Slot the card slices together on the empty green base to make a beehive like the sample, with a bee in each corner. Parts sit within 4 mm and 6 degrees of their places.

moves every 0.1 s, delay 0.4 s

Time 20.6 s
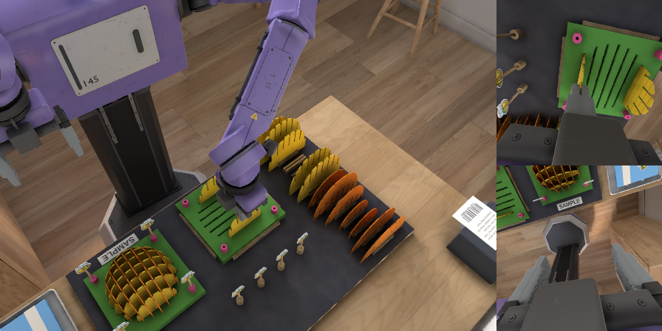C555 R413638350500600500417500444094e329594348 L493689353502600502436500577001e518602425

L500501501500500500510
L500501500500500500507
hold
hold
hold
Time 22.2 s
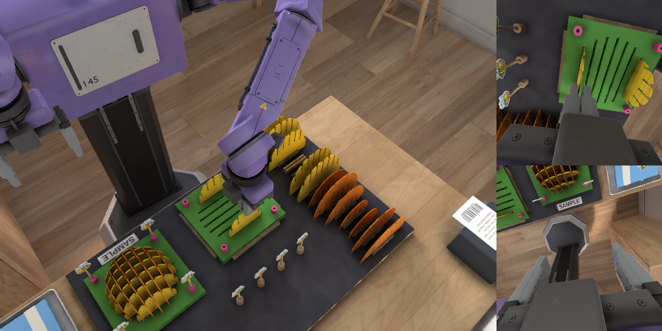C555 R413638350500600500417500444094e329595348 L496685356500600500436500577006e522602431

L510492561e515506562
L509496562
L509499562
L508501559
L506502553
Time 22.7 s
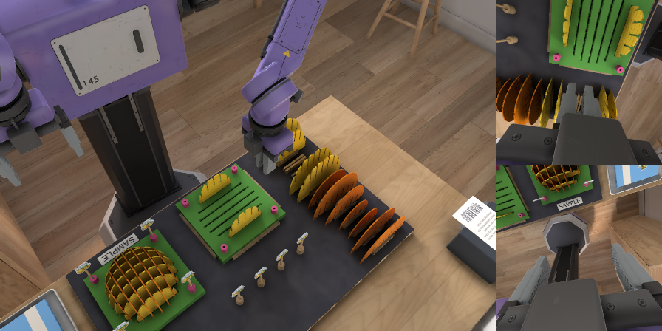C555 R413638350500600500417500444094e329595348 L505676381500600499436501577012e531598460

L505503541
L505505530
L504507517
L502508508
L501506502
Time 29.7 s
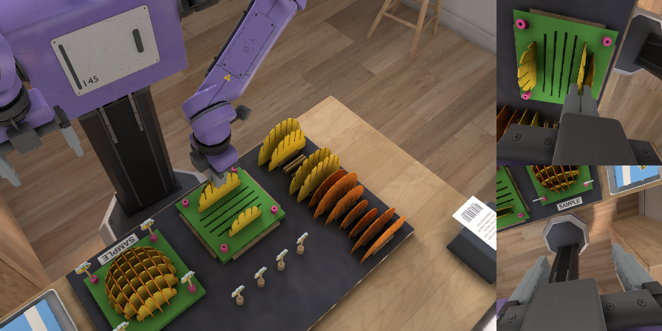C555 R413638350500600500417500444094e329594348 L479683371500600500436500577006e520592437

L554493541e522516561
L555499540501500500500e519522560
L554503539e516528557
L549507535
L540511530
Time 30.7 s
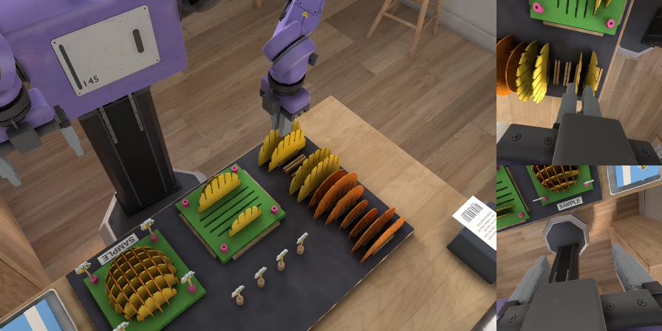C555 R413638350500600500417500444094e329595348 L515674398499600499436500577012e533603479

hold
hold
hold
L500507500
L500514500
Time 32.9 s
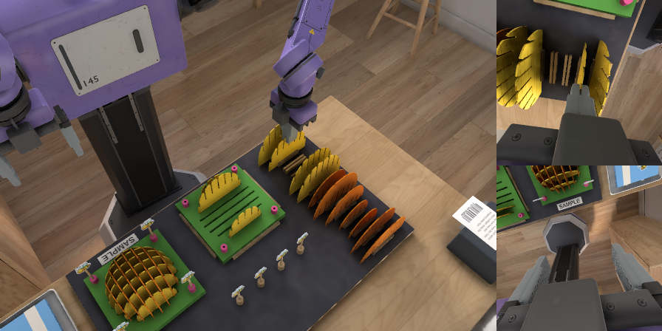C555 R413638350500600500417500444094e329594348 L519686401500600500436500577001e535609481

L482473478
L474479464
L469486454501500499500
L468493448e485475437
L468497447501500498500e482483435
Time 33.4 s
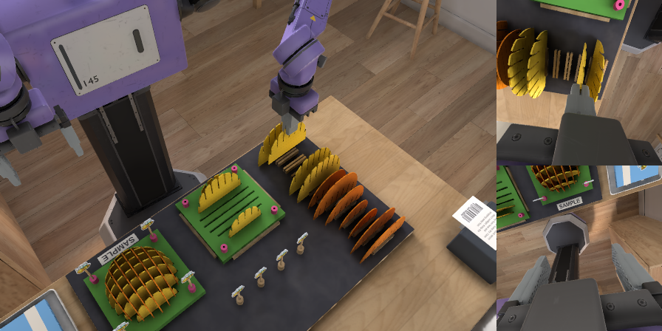C555 R413638350500600500417500444094e329594348 L518677401500600500436500577001e534606481

L469500447501500499500
L469501448501500498500
L469503448
L470506451500500499500
L475514462e481509458
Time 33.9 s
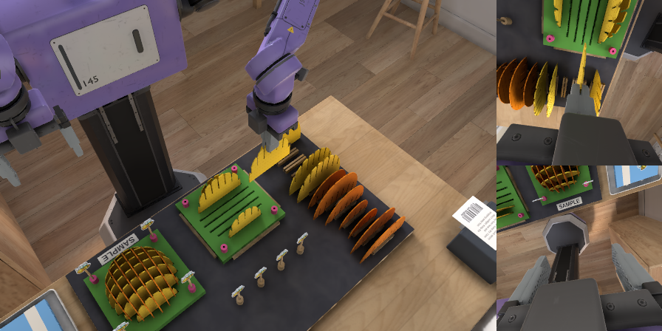C555 R413638350500600500417500444094e329594348 L504671379502600502436500577001e527593453

L481521474e488513469
L490522487e496513481
L497518495
L500510499
hold
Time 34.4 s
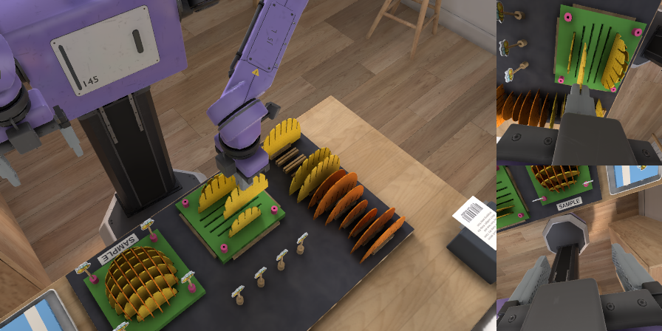C555 R412638350500600500417500444094e329594348 L491674359504600504436500577001e517593431

hold
hold
hold
L501502501
L500505501
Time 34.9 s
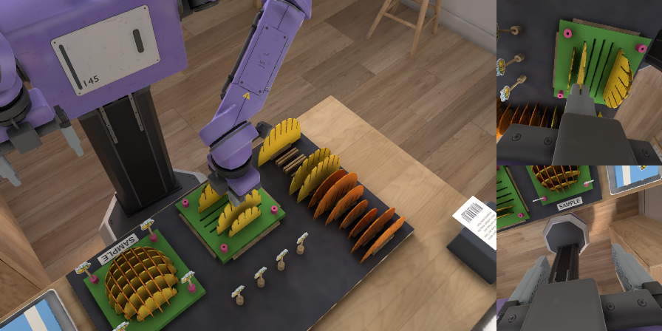C555 R413638350500600500417500444094e329594348 L490680357504600503436500577001e516596428

L500508501
L500508500
L500506499
L500504499
L500504500499501501500
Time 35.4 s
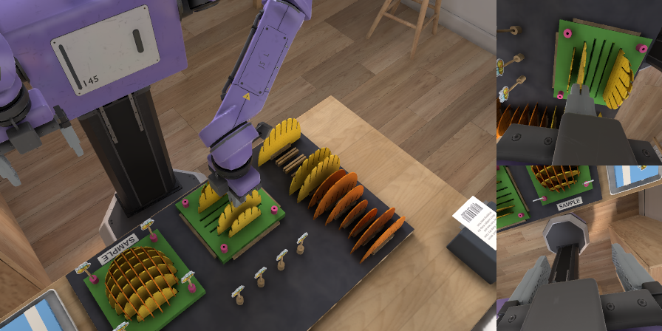C555 R413638350500600500417500444094e329594348 L490681357503600503436500576001e517596428

L501505501498500502500
L502506502497500503500
L502506502
L502505502
L501502501500500501500
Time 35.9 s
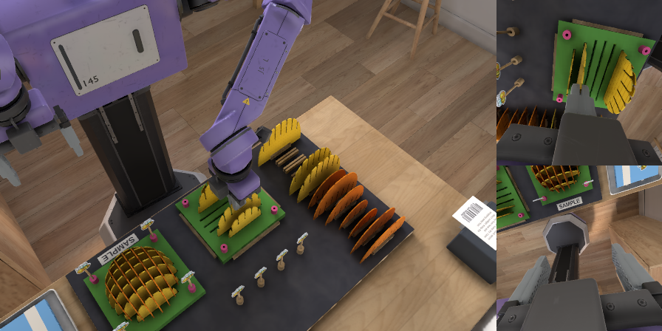C555 R413638350500600500417500444094e329594348 L490683357503600502436500577001e517597428

hold
L500500500
hold
L499500500500500500510
L499500500500500500507
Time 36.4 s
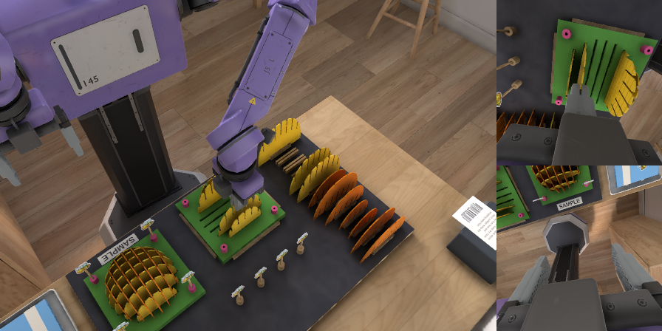C555 R413638350500600500417500444094e329594348 L490685357500600500436500577001e519599430

hold
L500500500
L501499500
L501495501
L502490502
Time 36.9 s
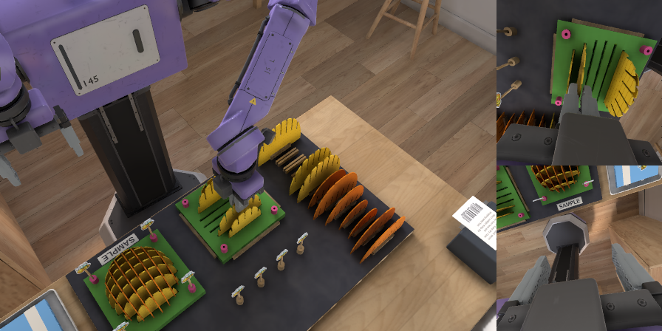C555 R413638350500600500417500444094e329594348 L490685357500600500436500577006e519599429

L509484508
L519481516e511494523
L531480526e518495535
L539481533500500500506e521497543
L545484536e521499548
L547488537e520503549
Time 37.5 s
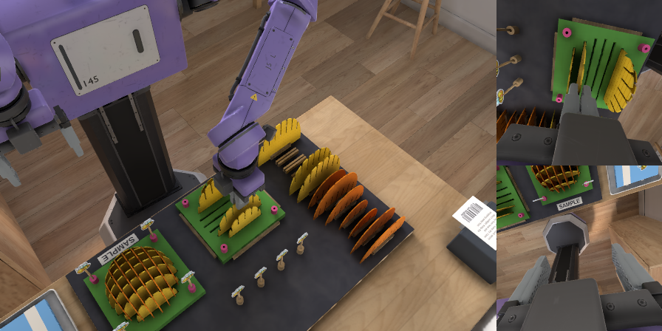C555 R413638350500600500417500444094e329594348 L491682358500600500436500577006e519597431

L548492536e518508547
L549495534e516511544
L548499531e513513539
L545501526e510513532
L537503519
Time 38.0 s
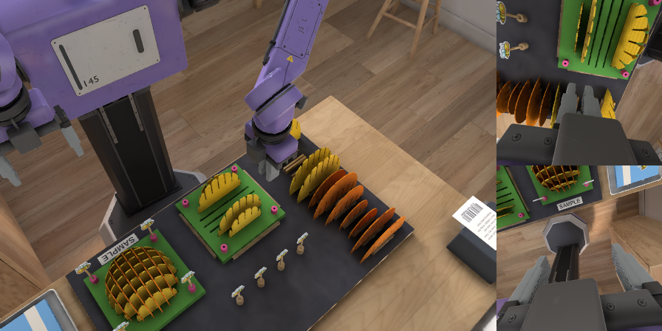C555 R413638350500600500417500444094e329595348 L508675371500600499436500577012e528596450

L528505512
L516507506
L507508502
L502507501
hold
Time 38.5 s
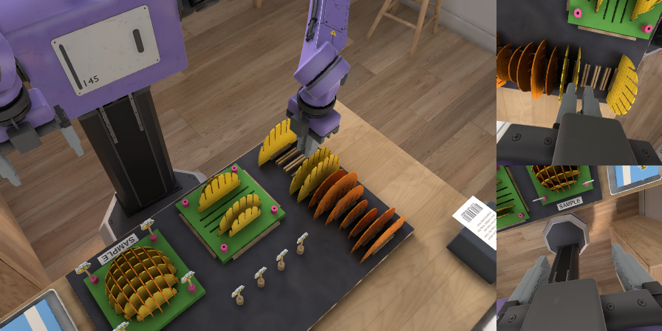C555 R413638350500600500417500444094e329594348 L527674384500600500436500577012e533601466

L500501500
hold
hold
hold
L499507501
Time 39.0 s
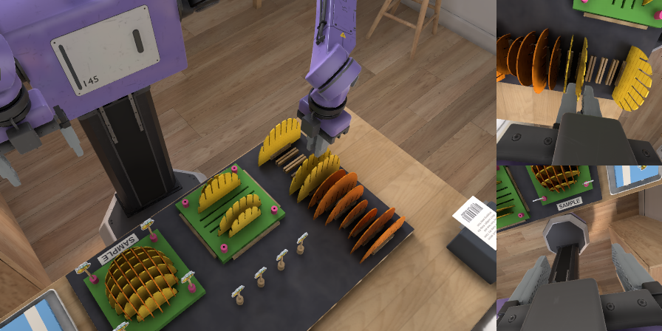C555 R413638350500600500417500444094e329594348 L532677386500600500436500577012e534603468

L499514502
L499520503
L500518501
L501514500
L501508498
L501504499
hold
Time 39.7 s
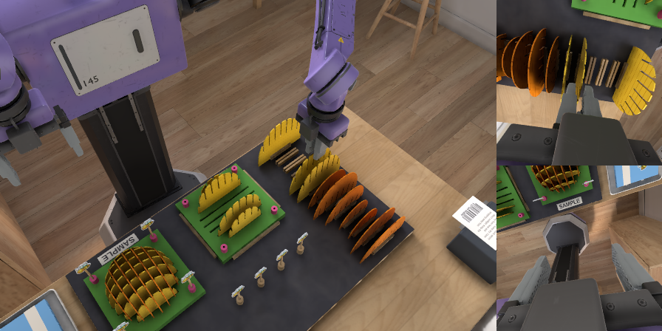C555 R413638350500600500417500444094e329594348 L531681386500600500436500577012e535605467

hold
L500500500500500500487
hold
hold
hold
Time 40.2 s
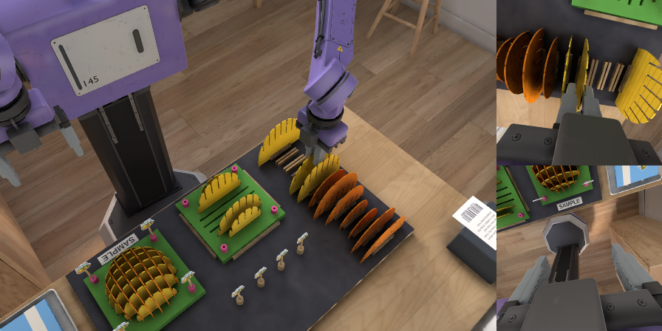C555 R413638350500600500417500444094e329594348 L532684386500600500436500577012e535605466

L500499500
L500493500
L500485500
L499473500e498494506
L495465499
L483461495
L469464490
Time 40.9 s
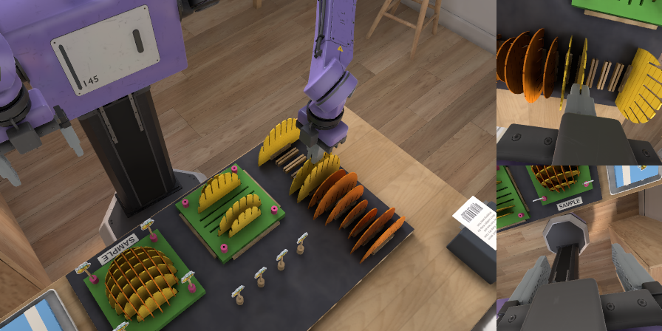C555 R413638350500600500417500444094e329594348 L532684386500600500436500577001e535605466

L455474484
L447485480501500499500e486479472
L443496478e484482465
L441502477501500499500e482484461
L442506477501500499500e480486458
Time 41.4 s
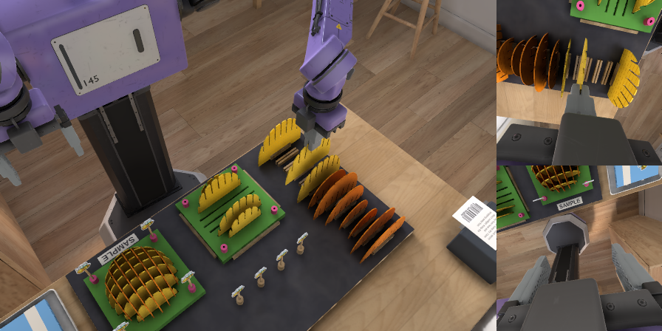C555 R413638350500600500417500444094e329594348 L527670384500600500436500577001e533600467

L442509478501500499500e478488457
L446513479501500499500e477492458
L451516481e478496461
L461518486e482500468
L471518491500500500500e488503476
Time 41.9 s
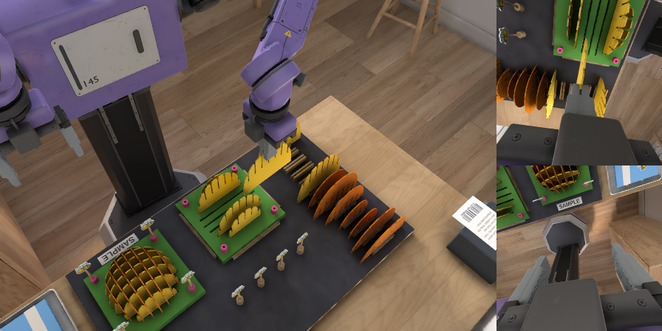C555 R413638350500600500417500444094e330594348 L503667375502600502436500577001e525591452

L485517496
L494514498
L499509500
hold
L500501500
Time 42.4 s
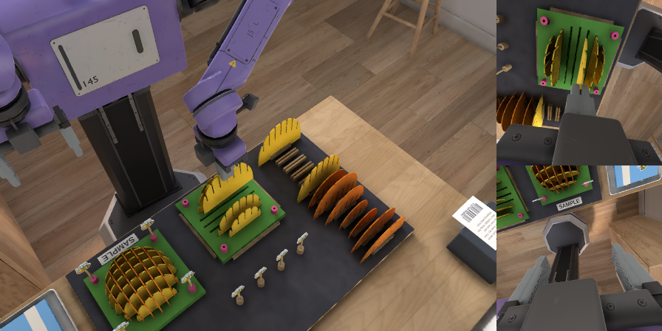C555 R413638350500600500417500444094e329594348 L483674367504600503436500577001e516589436

hold
hold
L500502500
L500505500
L500508500
L500508500
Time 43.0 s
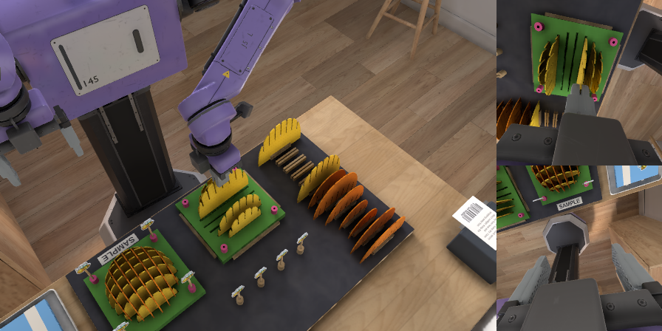C555 R413638350500600500417500444094e329594348 L481677367504600503436500577001e516590434

L500506500499500500500
L499504500499500501500
L500504500498500502500
L501505501498500502500
L501506501498500502500
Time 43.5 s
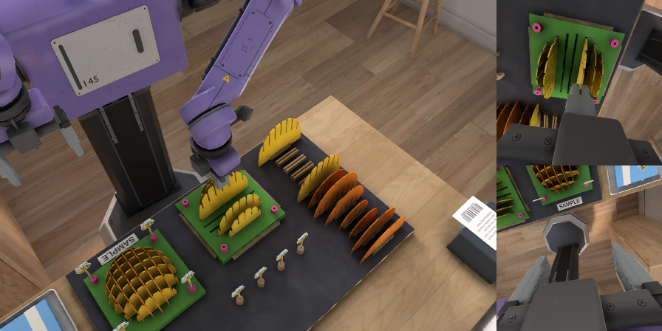C555 R413638350500600500417500444094e329594348 L481680367503600503436500577001e516591433

L502507502498500502500
hold
hold
L500500500
hold
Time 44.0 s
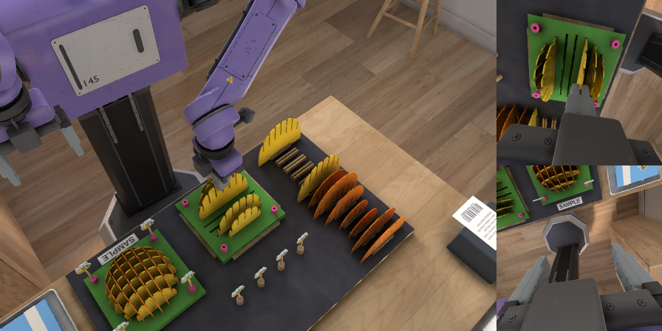C555 R413638350500600500417500444094e329594348 L481682367501600500436501577001e518592434

hold
L500500500500500500510
L500500500500500500507
hold
hold
L500496500
